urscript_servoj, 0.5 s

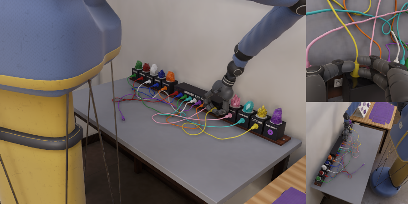R joints 68 69 -109 98 -36 2 51, 622 -461 43, 13 35 -93, 41 83 37, 4, tips 0 -16 159, 15 9 161, -15 13 161. Torso joints 918. Base. Camera -837 -649 723, 86 30 -41, 34 -94 2
servoj([1.1897, 1.2033, -1.9028, 1.7182, -0.6277, 0.0354, 0.8850])
rq_move(248)
set_thumb([0.000, -0.016, 0.159])
set_index([0.015, 0.009, 0.161])
set_middle([-0.015, 0.013, 0.161])
set_torso([0.918])
set_base([0.000, 0.000, 0.0000])

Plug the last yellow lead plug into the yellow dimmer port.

servoj([1.1882, 1.2032, -1.9004, 1.7157, -0.6267, 0.0363, 0.8881])
rq_move(230)
set_thumb([0.000, -0.021, 0.159])
set_index([0.015, 0.019, 0.160])
set_middle([-0.015, 0.019, 0.161])
set_base([0.000, 0.000, 0.0003])
